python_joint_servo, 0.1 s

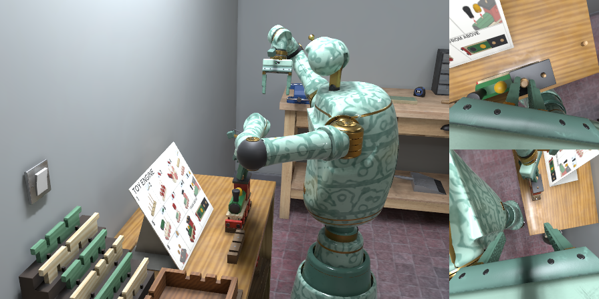R joints 151 57 -90 129 -70 103 -37, 270 -158 423, 4 33 -94, 99 -13 0, 80. L joints 98 32 -92 130 -135 95 32, 388 52 161, 23 -19 -96, -63 -78 0, 17. Torso joints 312. Base. Camera 353 1619 843, 6 -93 -35, -100 -7 1
right.servo_j([2.628, 1.003, -1.570, 2.245, -1.220, 1.805, -0.638])
right.gripper.move(0.080)
left.servo_j([1.708, 0.551, -1.611, 2.261, -2.361, 1.660, 0.561])
left.gripper.move(0.017)
torso.move(0.312)
base.move(0.000, 0.000, 0.000)

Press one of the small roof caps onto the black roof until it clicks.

right.servo_j([2.626, 1.002, -1.571, 2.242, -1.222, 1.805, -0.640])
left.servo_j([1.689, 0.549, -1.628, 2.253, -2.379, 1.648, 0.564])
left.gripper.move(0.000)
